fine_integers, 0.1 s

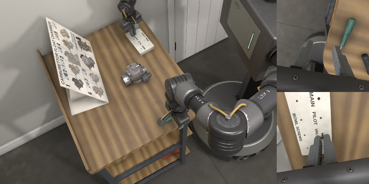R 519 -359 858, 0 0 -100, 92 39 0, 6. L 469 208 889, 0 0 -100, 22 -98 0, 40. Base. Camera 623 654 1989, -3 -50 -86, -96 26 -12
51921,-35858,85832,-17325,-26170,17,594,46948,20758,88884,-31191,-3422,-40,3972,0,0,0

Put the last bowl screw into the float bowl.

54841,-29502,87413,-15576,-27247,22,0,46940,20832,88871,-31203,-3425,-37,3972,-3,2,-1
